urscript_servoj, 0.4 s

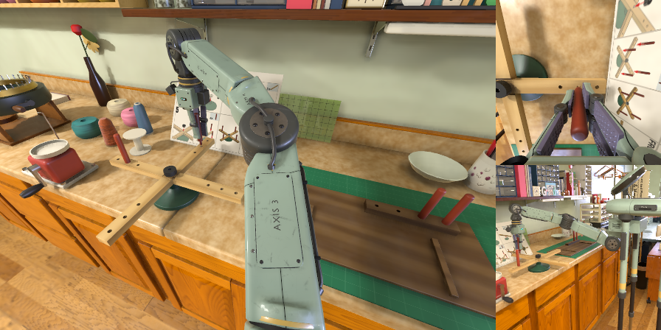R joints -15 114 -91 45 -72 106 -29, 728 404 127, 0 0 -100, 100 1 0, 13. Torso joints 617. Base. Camera 236 33 446, 74 30 -61, 38 -93 0
servoj([-0.2551, 1.9855, -1.5942, 0.7855, -1.2557, 1.8447, -0.4984])
rq_move(227)
set_torso([0.617])
set_base([0.000, 0.000, 0.0000])

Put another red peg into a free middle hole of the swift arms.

servoj([-0.2385, 1.9730, -1.5935, 0.8199, -1.2563, 1.8262, -0.4839])
rq_move(242)
set_base([0.000, 0.000, -0.0001])
